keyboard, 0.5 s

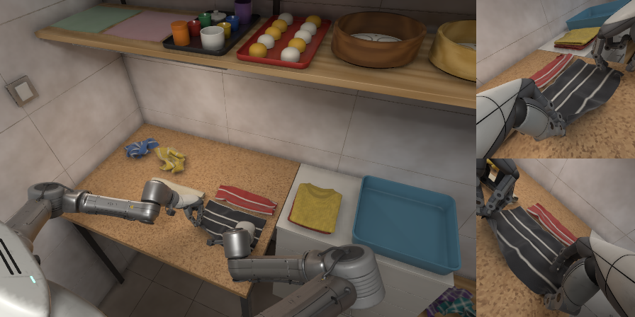R -36 960 547, -1 100 1, 26 -1 97, 39, tips 14 23 134, 26 78 136, 7 78 135, -11 44 71. L -208 958 648, 12 97 -21, -77 -4 -64, 0, tips 16 -38 136, 24 -47 133, 9 -53 136, -11 -46 60. Base. Camera 1806, -4 69 72, 100 5 0

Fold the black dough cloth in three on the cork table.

R> f23 s1 e1 l1 x1 thumb 0 1 0
